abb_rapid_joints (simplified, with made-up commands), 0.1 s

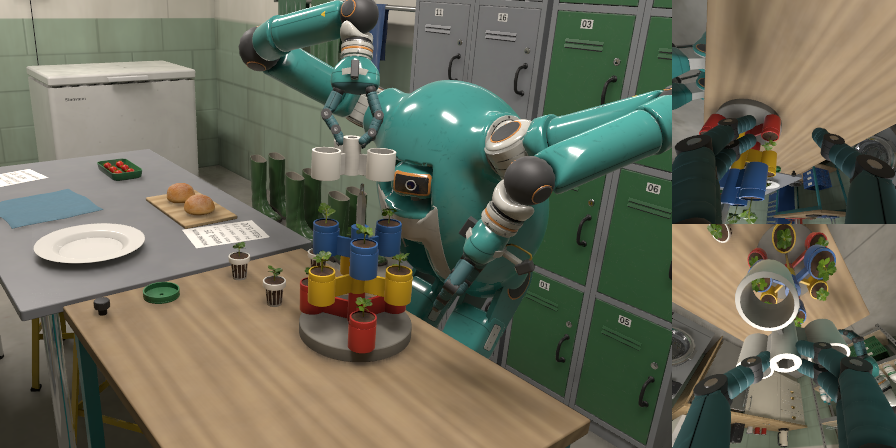R joints 134 39 -58 106 100 -90 -36, 386 100 408, 28 32 -91, -75 66 0, 24, tips 0 -20 145, 12 20 146, -12 21 146. L joints 80 124 -69 124 -51 53 35, 379 365 201, 18 -40 -90, 91 42 0, 61, tips 0 40 146, 12 -39 147, -12 -39 147. Torso joints 408. Base. Camera 1118 1011 675, -57 -74 -35, -80 60 3
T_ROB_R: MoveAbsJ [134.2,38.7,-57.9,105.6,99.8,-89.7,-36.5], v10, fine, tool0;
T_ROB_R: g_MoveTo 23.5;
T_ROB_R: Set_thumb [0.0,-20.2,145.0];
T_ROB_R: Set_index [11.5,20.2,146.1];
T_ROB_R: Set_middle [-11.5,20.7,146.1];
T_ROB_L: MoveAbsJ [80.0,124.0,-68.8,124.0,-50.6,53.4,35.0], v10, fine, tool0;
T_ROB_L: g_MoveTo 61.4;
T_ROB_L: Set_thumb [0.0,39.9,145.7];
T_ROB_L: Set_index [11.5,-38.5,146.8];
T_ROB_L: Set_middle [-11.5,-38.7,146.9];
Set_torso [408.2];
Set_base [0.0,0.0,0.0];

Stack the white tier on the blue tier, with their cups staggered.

T_ROB_R: MoveAbsJ [135.0,37.0,-57.8,107.6,99.8,-89.3,-31.9], v200, fine, tool0;
T_ROB_R: g_MoveTo 8.6;
T_ROB_R: Set_thumb [0.0,-4.3,139.0];
T_ROB_R: Set_index [11.5,7.6,141.5];
T_ROB_R: Set_middle [-11.5,8.2,142.3];
T_ROB_L: MoveAbsJ [79.9,123.9,-68.8,124.0,-50.7,53.3,35.0], v10, fine, tool0;
T_ROB_L: g_MoveTo 62.1;
T_ROB_L: Set_thumb [0.0,40.5,145.7];
T_ROB_L: Set_index [11.5,-38.7,146.9];
T_ROB_L: Set_middle [-11.5,-39.5,146.9];
Set_base [-0.1,0.2,0.0];
